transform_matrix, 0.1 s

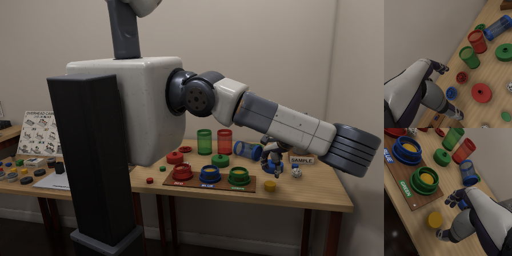R 440 -314 906, 1 0 -100, 70 71 1, 62, tips 15 8 124, 24 85 126, 7 85 125, -10 40 66, -22 39 60. L 507 222 1093, 3 -1 -100, -97 26 -3, 96, tips 15 10 124, 24 -103 125, 6 -104 125, -10 -40 66, -21 -39 59. Base. Camera -520 -517 1391, 83 47 -30, 48 -87 -5
right matrix: -0.710 0.704 0.006 0.440 0.704 0.711 0.002 -0.314 -0.003 0.006 -1.000 0.906; gripper: 0.062; thumb: 0.015 0.008 0.124; index: 0.024 0.085 0.126; middle: 0.007 0.085 0.125; ring: -0.010 0.040 0.066; little: -0.022 0.039 0.060
left matrix: -0.260 -0.965 0.029 0.507 -0.966 0.260 -0.011 0.222 0.003 -0.031 -1.000 1.093; gripper: 0.096; thumb: 0.015 0.010 0.124; index: 0.024 -0.103 0.125; middle: 0.006 -0.104 0.125; ring: -0.010 -0.040 0.066; little: -0.021 -0.039 0.059
base: 0.000 0.000 0.000

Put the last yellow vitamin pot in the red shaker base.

right matrix: -0.708 0.706 0.007 0.440 0.706 0.708 0.000 -0.314 -0.005 0.005 -1.000 0.906; middle: 0.007 0.086 0.125; ring: -0.010 0.040 0.065
left matrix: -0.261 -0.965 0.029 0.507 -0.965 0.260 -0.011 0.222 0.003 -0.031 -1.000 1.093; thumb: 0.015 0.010 0.123; index: 0.024 -0.104 0.125; middle: 0.006 -0.103 0.125; ring: -0.010 -0.040 0.065
